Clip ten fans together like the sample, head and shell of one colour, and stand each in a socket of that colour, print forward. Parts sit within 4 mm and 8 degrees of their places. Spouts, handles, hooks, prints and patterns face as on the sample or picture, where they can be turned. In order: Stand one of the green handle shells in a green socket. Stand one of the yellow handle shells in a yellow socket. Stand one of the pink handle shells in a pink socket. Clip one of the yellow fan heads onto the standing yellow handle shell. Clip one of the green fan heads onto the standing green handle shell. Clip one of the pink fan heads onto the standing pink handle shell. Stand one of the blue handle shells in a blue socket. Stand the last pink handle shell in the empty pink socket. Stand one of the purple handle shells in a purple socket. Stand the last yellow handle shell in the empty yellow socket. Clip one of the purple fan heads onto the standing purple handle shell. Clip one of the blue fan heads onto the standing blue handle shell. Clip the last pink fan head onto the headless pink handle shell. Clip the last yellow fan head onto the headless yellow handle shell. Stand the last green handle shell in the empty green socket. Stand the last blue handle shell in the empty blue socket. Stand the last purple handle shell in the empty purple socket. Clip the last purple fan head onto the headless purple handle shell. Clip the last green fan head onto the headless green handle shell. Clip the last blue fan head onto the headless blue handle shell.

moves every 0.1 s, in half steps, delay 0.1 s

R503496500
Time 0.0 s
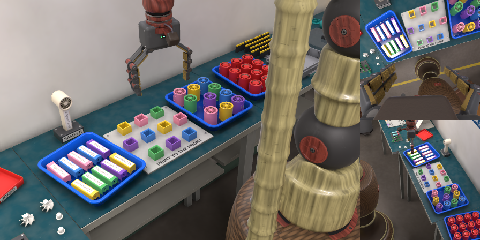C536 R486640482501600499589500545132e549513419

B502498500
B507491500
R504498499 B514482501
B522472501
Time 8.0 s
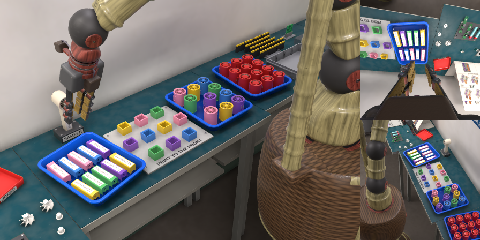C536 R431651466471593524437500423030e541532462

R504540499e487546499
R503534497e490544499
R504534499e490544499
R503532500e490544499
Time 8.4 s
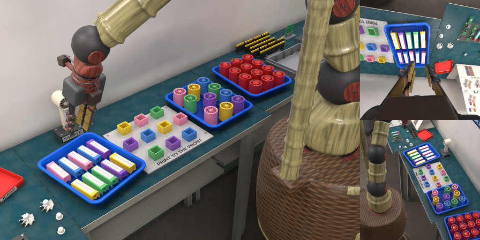C536 R431661466471593524437500423030e541542462

R503532500e489544500
R501532499e489544497
R503532500e490544499
R503536500e490546499
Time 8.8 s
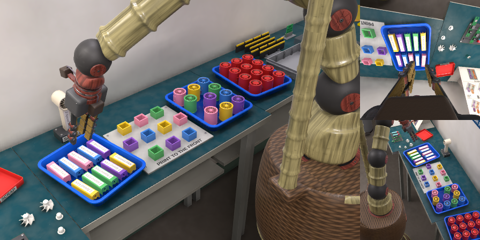C536 R431668466471593524437500423030e541548462

R503536500e490546499
R504536499e489546497
R503532497e490544499
R504534499e490544499
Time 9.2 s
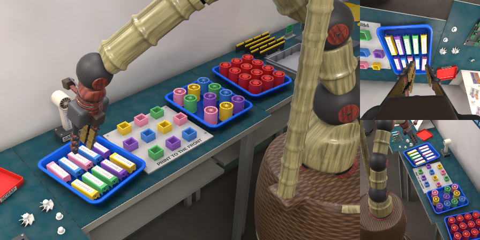C536 R431676466471593524437500423030e541556462

R503532500e490544499
R503532500e490544499
R501530499e490542499
R501530499e490542499
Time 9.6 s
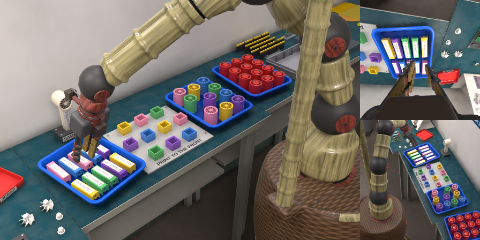C536 R431684466471593524437500423030e541564462

R503530500e490542499
R503532500e490542499
R504532499e490542499
R504532499e490542499
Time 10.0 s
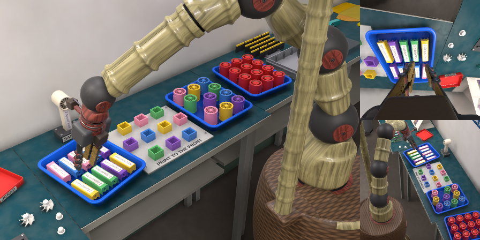C536 R431691466471593524437500423030e541571462

R503532500e490542499
R501526499e492540500
R501520499e494538500
Re496526499
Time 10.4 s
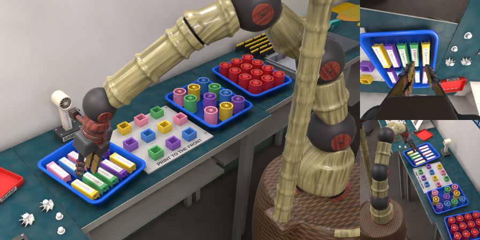C536 R431698466471593524437500423030e541578462

R503500500
hold
hold
hold
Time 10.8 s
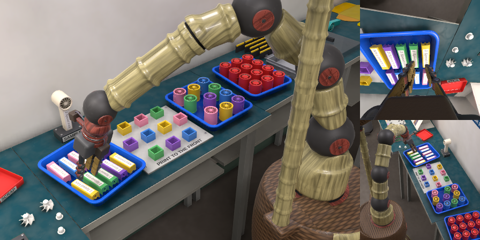C536 R431699466471593524437500423030e541581462

R503500500
R503512503
R501526507501500499500
R501528507
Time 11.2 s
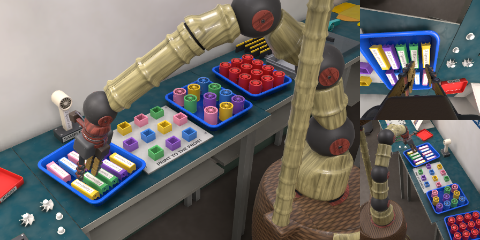C536 R431700466471593524437500423030e541581462

R500518500
R497508491
R494508486
R493506487
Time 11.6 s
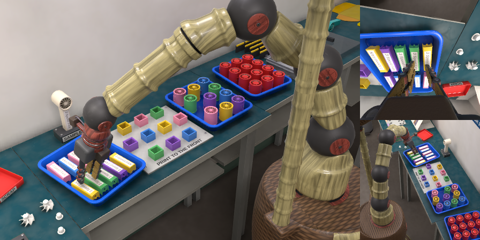C536 R430704466472593524437501423031e538583461

R496504493
R500496497
R506488503497502500500
R518486516494502494500
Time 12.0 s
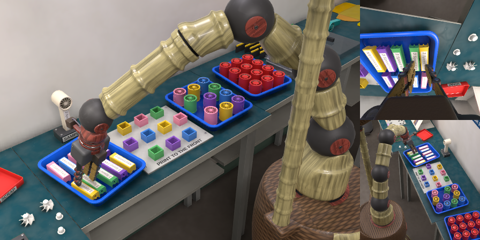C536 R429704465472593525437502423030e537584461

R534488531492500486500
R542494537490500482500
R542496540489500480500
R541498536489500483500
